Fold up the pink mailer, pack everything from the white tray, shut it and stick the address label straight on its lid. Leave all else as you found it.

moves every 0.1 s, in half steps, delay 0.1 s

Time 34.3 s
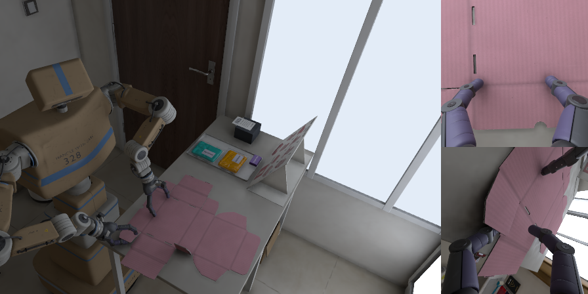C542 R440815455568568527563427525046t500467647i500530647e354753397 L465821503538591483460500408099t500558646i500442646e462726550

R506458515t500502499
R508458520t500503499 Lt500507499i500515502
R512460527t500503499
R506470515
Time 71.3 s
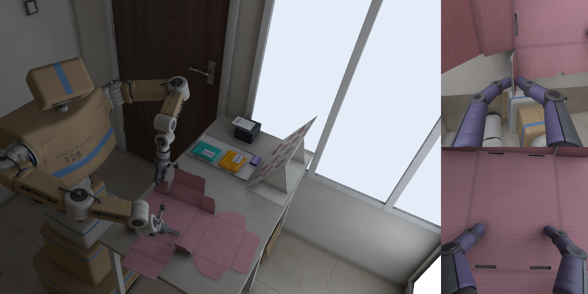C542 R473821473523581553592499461094t500444646i500555646e404749442 L461811527492598481462479410001t500509646i500491647e474724590

Lt500495498i500509496
L501496498503500497500t500483490i500526484
L504492495506500496500t500473481i500540469
L508488490509500491500t500470479i500542465
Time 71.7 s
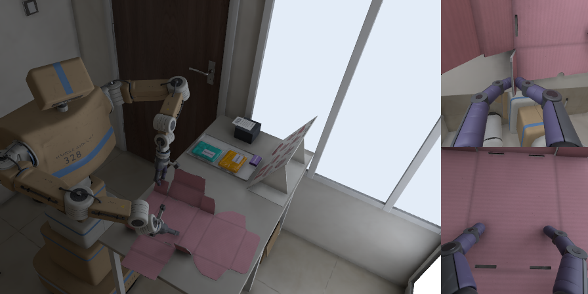C542 R473821473523581553592499461094t500444646i500555646e404749442 L461811527494598483462482409000t500507645i500494646e474723588

Rt500501501 L511484487513500485500i500542466
L516480482519498481500
L522480480524498479500e472458413
L522482480522498480500e465454416
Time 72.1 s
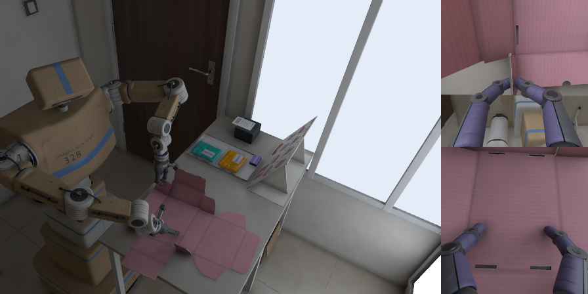C542 R473821473523581553592500461094t500445646i500556646e404749442 L465808524505600496461499408000t500506645i500494646e470717574

L521484482517498480500e463458429
L520486484515498482500e463468435
Rt500499501 L521488482516498482500e463480435
Rt500498500i500500501 L529494476517496480500
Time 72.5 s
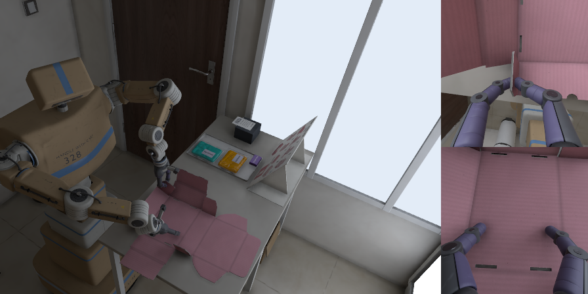C542 R474821473523581554591500460095t500447646i500558646e404749442 L469807521516598510463515408000t500506645i500493646e463711560

Ri500498501 L535498472515496475500
Ri500496501 L538504475506498477500t500472482i500543465
Rt500494500i500495501 L538512481498498480500
Rt500492500i500494501 L534520486494500485500t500474483
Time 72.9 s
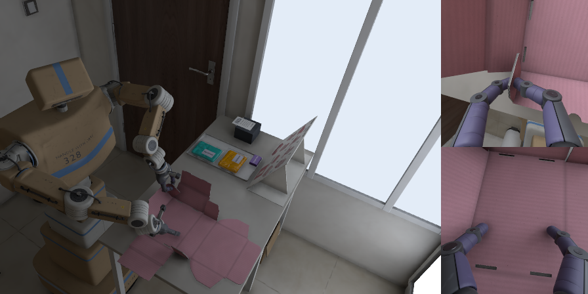C542 R473821473524581554591500460094t500450646i500560646e404749442 L477807516530594516468525409000t500504643i500492646e458713550

Ri500493501 L527526490495500490500
Rt500491500i500492501 L515522494
Rt500492501
Ri500492502 L499516502
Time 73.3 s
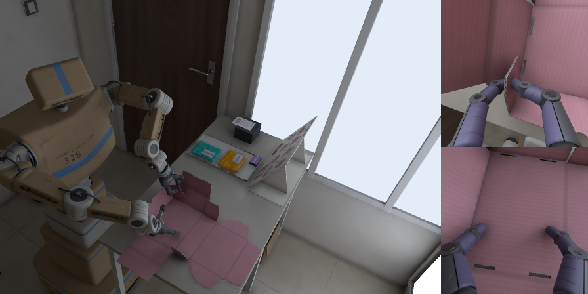C542 R473821473524581553591500460095t500446646i500558646e404749442 L481809514534593515470526408000t500501641i500490647e457714548

Rt500492501i500492502
Ri500492501
Rt500491499i500491501
L499514502499504502500
Ri500491501 L510506495501516504500
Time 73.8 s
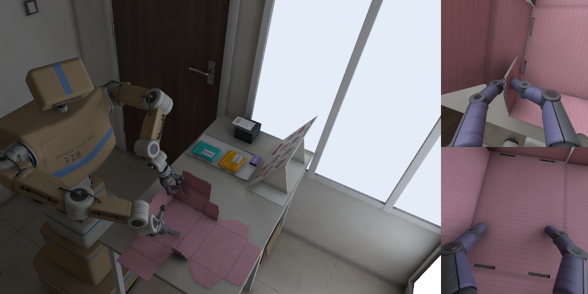C542 R474821472524581553592500460093t500446647i500556647e404749442 L481809514534593515470526408000t500501641i500490647e457714548

Rt500491499 L523500489502526507500
L527504488497520501500
L523508489496508494500
Rt500491499 L515506492496504494500
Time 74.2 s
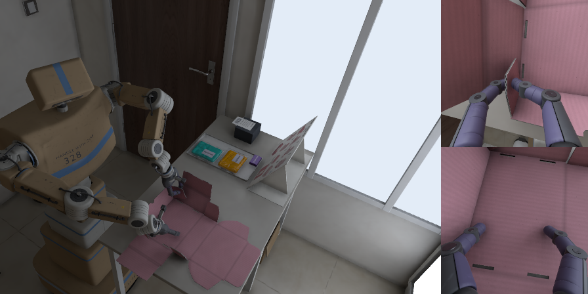C542 R474821472524581553591499459093t500445646i500555646e404749442 L484809512534594511458526413000t500502642i500490647e458715549

Rt500491500
hold
Rt500492500
hold
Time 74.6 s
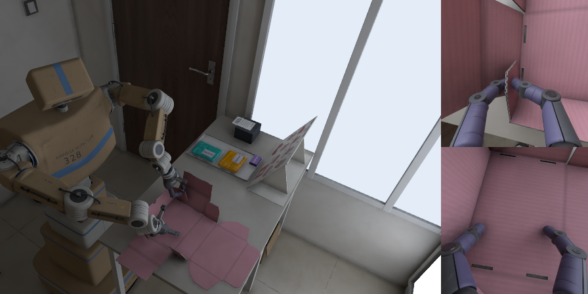C542 R474821472524581553591500459093t500444646i500554646e404749442 L486810512535593510457526413000t500502642i500490647e458715549

hold
L504496499500504500500t500487493i500527486
Ri500494501 L504490501501506503500t500500499i500501500
L495484509503504505500t500502500i500498500
Rt500492499 L484480518503502509500t500504500i500496500
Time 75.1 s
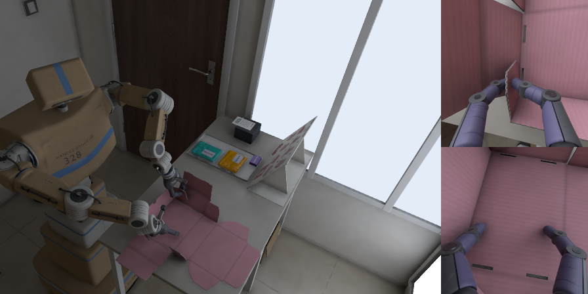C542 R474821472524581553591500459093t500444646i500554646e404749442 L486809512533594511455526415000t500504643i500489648e458714550

Ri500495501 L475482525503502511500t500511501i500490499
Ri500495502 L471488530502500513500t500529503i500477498
Ri500496502 L470490526500496519500t500537503i500469499
L472490520500494525500t500541502i500464499
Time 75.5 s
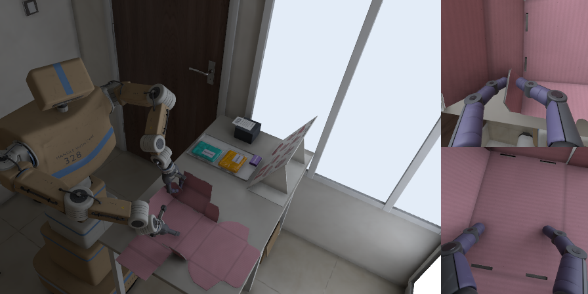C542 R474821472524581553591499459093t500444646i500553647e404749441 L481806517526596512452523415030t500522645i500475647e461711555

Rt500494499i500497501 L473492518499492527500
L473492516498492525500
Ri500498501 L473492518494490519500
Rt500495500i500499501 L473494518488488511500
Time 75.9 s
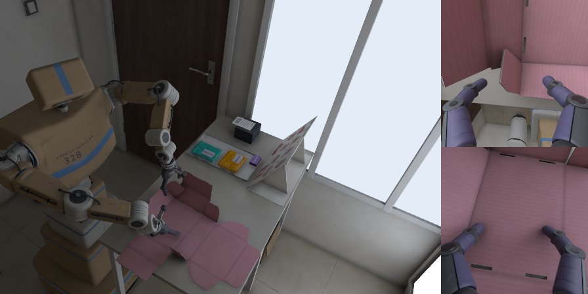C542 R474821472525581553591499459093t500443645i500552647e404749441 L474805520508599511454513412093t500555646i500446647e464711562

Rt500496500 L472494520487486508500i500499500
Ri500500501 L473494518485484508500
Rt500496501i500500501 L472496514485484508500
L472498509485484506500
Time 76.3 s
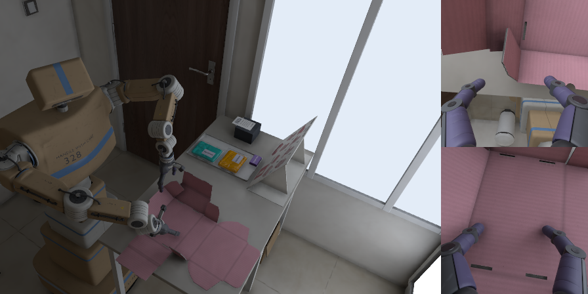C542 R474821472525581553591499459093t500443646i500553647e404749441 L469804524501600501463501407095t500556646i500444646e468711574

Rt500496501i500501501 L473498506485484506500
Rt500496500 L472498503483484507500
L474500496483482507500
L479504489484482505500
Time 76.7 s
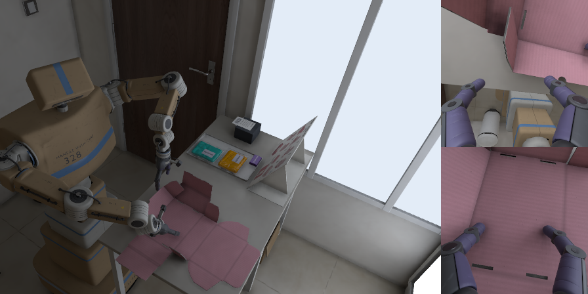C542 R474821472524581553591499459093t500444646i500554647e404749441 L463804525498599489475489404095t500556646i500444646e471714582

Ri500501500 L480504485482482503500
L480504485482482503500e506512521
L480508483482482503500
L484512480482482503500
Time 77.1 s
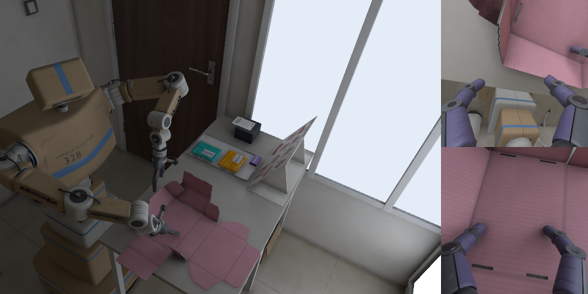C542 R474821472524581553591499459093t500445646i500554647e404749442 L459805521498597476488476404095t500556646i500444646e472717586

L485512476483480501500
L485514474483480501500
Ri500501501 L486522466485474499500
L491530459490468499500
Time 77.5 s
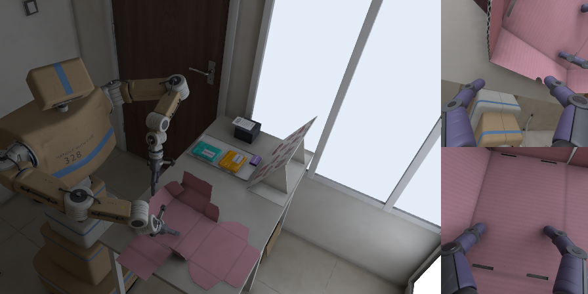C542 R474821472524581553591500459093t500445646i500555646e404749442 L456808516501594465503465407095t500556646i500444646e473722585

L499530453494464498500
L510524453496462499500
L521512456502462501500
L527502458506464502500
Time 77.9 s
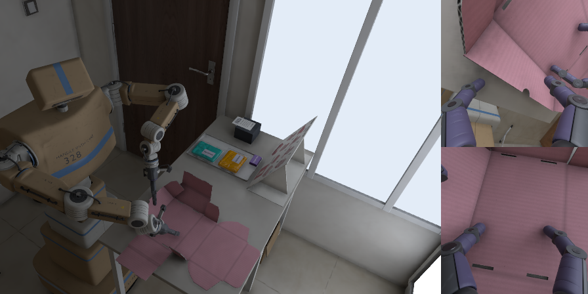C542 R474821472524581553591499459093t500445646i500555647e404749442 L457815506511592463528462412095t500556646i500444646e472726572

L525496470508470503500
L520496479509476503500
L518494485509482503500
L518494485508482503500
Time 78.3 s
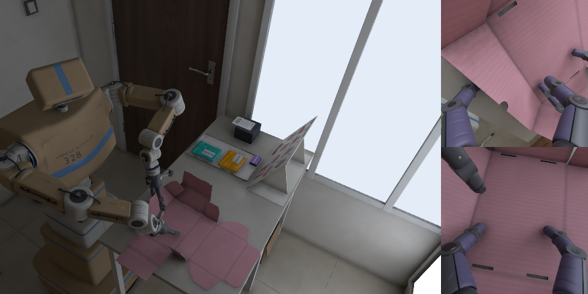C542 R474821472524581553591499459093t500445646i500554647e404749441 L463815500515595472547468417095t500556646i500444646e469725564

L517496487507482504500
Ri500502500 L515498486509482505500
Rt500494500 L515500486511480506500i500503501
L515500486508480507500i500504501
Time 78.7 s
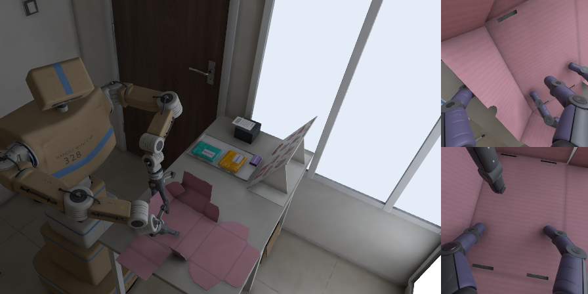C542 R474821472524581553591499459093t500445646i500555647e404749442 L466814497515597481559476423098t500556646i500441646e466725557

L516502489508482507500i500505501
L514504490509482509500i500506502
L513506492509482509500i500507502
L513508492509482509500i500507502
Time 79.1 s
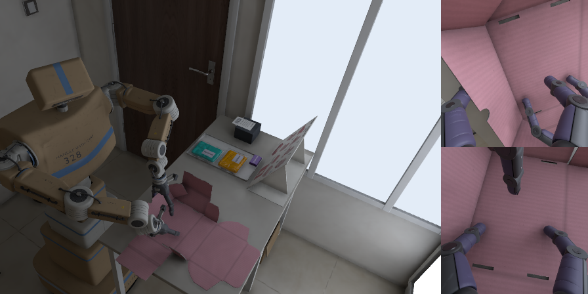C542 R474821472524581553592500460093t500446646i500555646e404749442 L469815495510599489570485430098t500556646i500441646e463727551

Rt500493499 L512508496508482507500i500508501
Ri500501501 L511508497508482509500i500508501
Rt500492499 L511508497508484509500
L512510496508484509500i500507501
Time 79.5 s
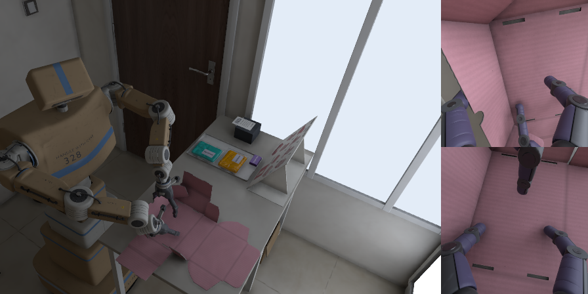C542 R474821472524581553591499460093t500445646i500555646e404749442 L472817495504600497580495440096t500556646i500444646e459729546

Ri500501501 L514512496509486511500
L516512497508490513500
Rt500493500 L517512493497496516500i500505502
L518514491486500516500
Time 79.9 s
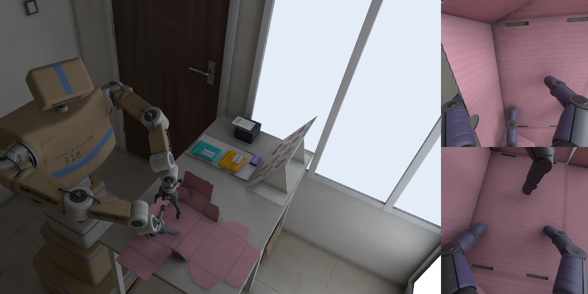C542 R474821472524581553591499459093t500445646i500554647e404749442 L474819494494600502585506447094t500556646i500445646e453734538

L515516499488500511500
L508518503
Lt500501500
hold
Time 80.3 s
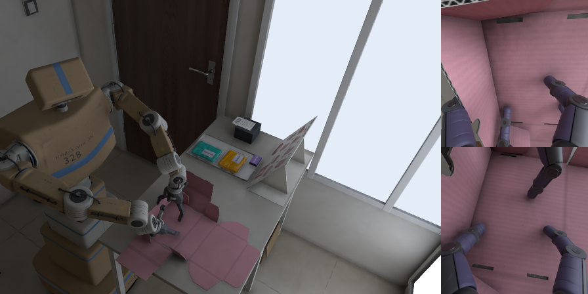C542 R474821472524581553591499459093t500445646i500555647e404749442 L476820492488599496584508447095t500555646i500444647e454736538

Ri500501500
Rt500491500 Lt500502500
R493526502t500488500i500504500 Lt500503500
R493516502t500487499i500505500
R493504502t500486499
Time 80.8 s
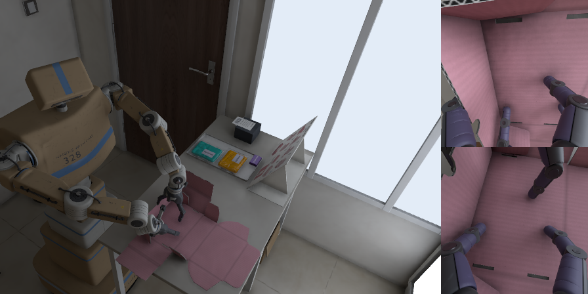C542 R473821472524581553592500460093t500446647i500556647e404749442 L476820492488599496584508447094t500555646i500444647e454736539

R497492501t500488498i500504500 Lt500504500
R497482501t500497499
R497482503t500499500i500499500 Lt500505500i500507502
Rt500501500i500498500 Lt500506500
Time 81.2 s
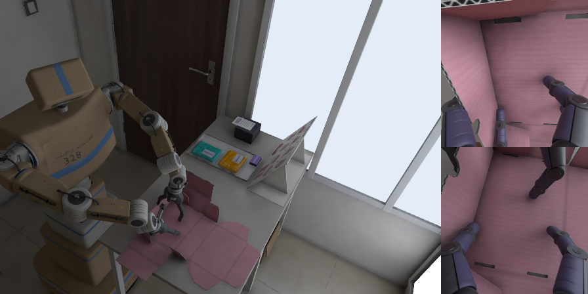C542 R473819472524582552592498460109t500435646i500560647e403748439 L476820492488599496584508447093t500554646i500444647e454736539

R497496503t500502500 Lt500506500
Rt500503500 Lt500506500i500507501
Rt500504500i500499500
Rt500504500 Lt500506500
Lt500506499i500505501
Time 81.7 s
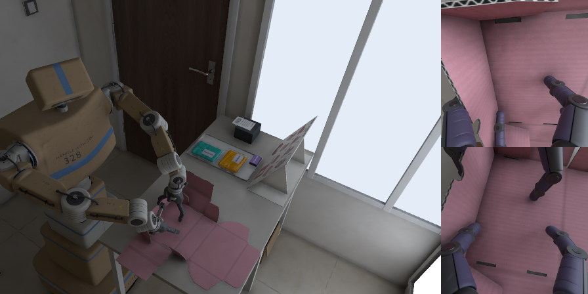C542 R473819473524582552592498461103t500439646i500558647e403748439 L476820492488599496584508447093t500556646i500446647e454736539

R495500503t500502500 Li500504501
hold
hold
Li500503501
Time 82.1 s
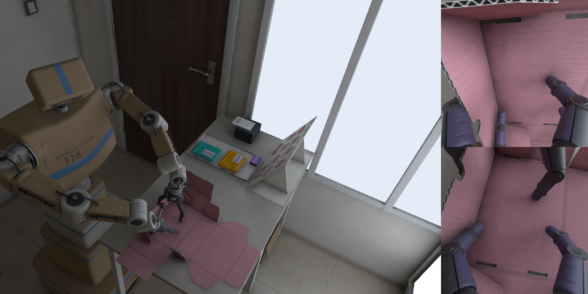C542 R473819473524582552592498461100t500441646i500558647e403748438 L476820492488599496584508447095t500558646i500446647e454736539

Lt500503500
R497490501t500511500i500488500
R496476499 Li500503501
R499458491503506497500t500510500i500488500 Lt500502500i500503501
R504442480509514491500t500506500i500488500
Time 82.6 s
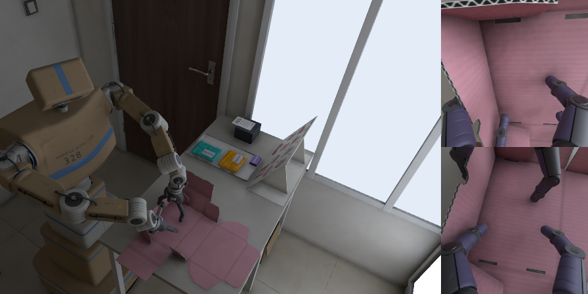C542 R473815472526582552591497459079t500451646i500547647e402747435 L476820492488599496584508447096t500558646i500445647e454736539

R513432468516522484500t500504500i500488500e455504426 Li500503501
R520428460520530479500t500504500i500488500
R527436456523534476500t500506500i500489500 Lt500502500
R532452456525536475500t500508500i500495500
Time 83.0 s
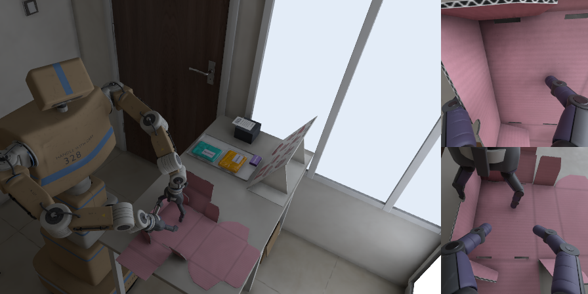C542 R478800464547569554580492441061t500457646i500535647e391750420 L476820492488599496584508447097t500557646i500444647e454736539

R535474457526536473500t500511500i500495500 Lt500501500
R537494458526536473500t500503500i500495499
R539506458523536474500t500513498i500478494 Li500504500
R541514459523536474500t500502500i500496500
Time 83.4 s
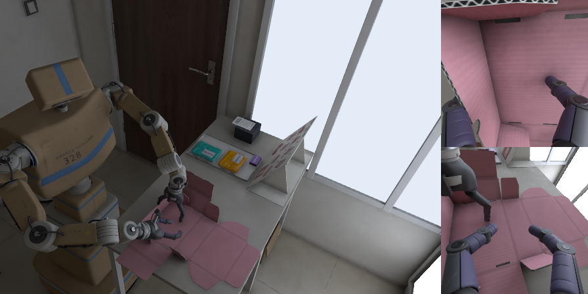C542 R487797454572549549560491420044t500466646i500526646e381763415 L477820492488599496584508447097t500557646i500444647e454736539

R541518459524538472500t500515497i500484495 Lt500501500
R541518459524538472500t500499501i500511503
R535516463521534475500 Li500503501
R528514472517528480500
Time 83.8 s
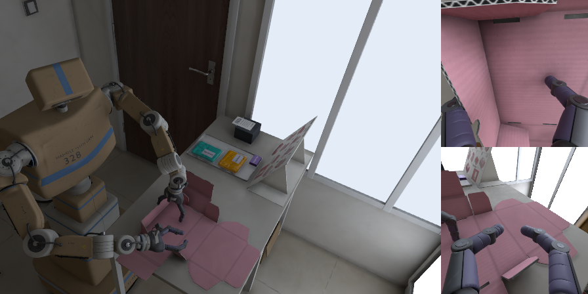C542 R496800444590527534536498407035t500472645i500524646e376776419 L477820492489599496584507447095t500557646i500445646e454736539

R518510485511518487500
Ri500502500
hold
hold
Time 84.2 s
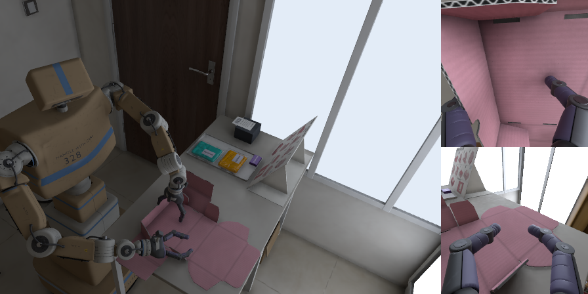C542 R498801441594520528529500404043t500470646i500530647e376780422 L477820492488599496584507447096t500557646i500444646e454736539

Lt500501501i500503502
hold
R501498504
Li500505501
Lt500497500i500506501
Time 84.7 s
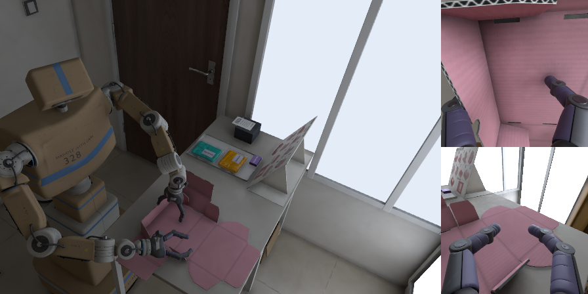C542 R498801442594520528529500404043t500470646i500530647e376780423 L477820492489599495584507447096t500556646i500443647e454736539

Lt500494500i500510501
hold
R501500503
R504522506502498501500
R508544509 Li500506501
R504556512502498501500 Lt500497500i500504501
